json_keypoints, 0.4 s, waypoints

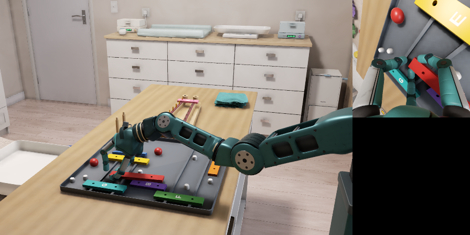R 230 702 809, -10 49 -86, 4 -86 -50, 29, tips 0 -20 151, 22 13 152, -21 12 153. Base. Camera -677 248 1366, 90 24 -35, 26 -97 0
{"arm": {"points": [242.6, 642.8, 912.4, 229.3, 723.3, 821.1, 231.4, 680.9, 796.6], "thumb": [0.0, -19.6, 150.9], "index": [21.8, 12.6, 152.1], "middle": [-20.5, 11.8, 152.5]}, "base": [0.0, 0.0, 0.000]}

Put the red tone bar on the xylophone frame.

{"arm": {"points": [239.1, 602.7, 1006.9, 232.2, 677.4, 911.6, 234.8, 647.1, 894.2], "index": [16.2, 9.5, 150.0], "middle": [-14.3, 8.3, 149.9]}, "base": [0.2, 0.0, 0.000]}
